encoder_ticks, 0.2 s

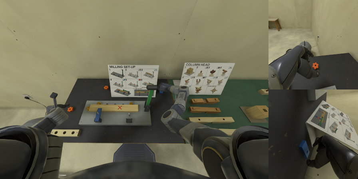R joints 3 36 46 44 35 -69 -159, 634 -270 9, 74 -5 -67, 7 100 0, 37, tips 15 11 124, 15 82 125, 6 44 74, -10 40 66, -21 39 60. L joints 107 68 -124 112 -2 -66 153, 379 502 141, 64 8 -76, 12 -99 0, 37, tips 15 -11 124, 15 -82 125, 6 -44 74, -10 -40 66, -21 -39 60. Torso joints 715. Base. Head 0 54. Camera 105 1 716, 58 0 -81, 0 -100 0
2079,2456,2566,2546,2449,1267,233,37,15,11,124,15,82,125,6,44,74,-10,40,66,-21,39,60,3265,2824,632,3321,2024,1297,3785,37,15,-11,124,15,-82,125,6,-44,74,-10,-40,66,-21,-39,60,715,0,0,2048,2048,2667

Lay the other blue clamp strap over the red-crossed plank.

2094,2461,2566,2509,2452,1284,209,29,15,16,124,15,77,125,6,44,75,-10,41,66,-21,39,60,3265,2824,632,3321,2024,1297,3785,37,16,-11,124,15,-82,125,6,-44,74,-10,-40,66,-21,-39,59,715,0,0,2048,2047,2667
